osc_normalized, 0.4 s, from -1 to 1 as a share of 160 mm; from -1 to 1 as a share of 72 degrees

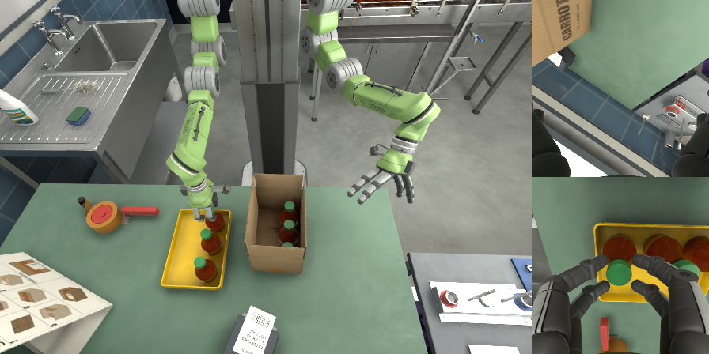R 593 -176 129, 0 0 -100, 100 5 0, 28, tips 19 -22 147, 18 22 146, -18 22 146, -18 -22 146. L 612 333 229, 57 -24 -79, -28 84 -46, 126, tips 19 100 127, 18 -102 129, -18 -100 130, -18 102 129. Base. Camera 1001 63 897, -57 -6 -82, -4 100 -5

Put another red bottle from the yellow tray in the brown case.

[-0.004, -0.003, -0.002, 0.000, 0.000, 0.000, 0.77, 0.000, 0.039, 0.001, 0.000, -0.028, -0.002, 0.000, -0.029, 0.000, 0.000, 0.033, -0.001, -0.002, 0.001, 0.001, 0.000, 0.000, 0.000, -1.00, 0.000, 0.000, 0.000, 0.000, 0.000, 0.000, 0.000, 0.000, 0.000, 0.000, 0.000, 0.000, 0.000, 0.000, 0.000]
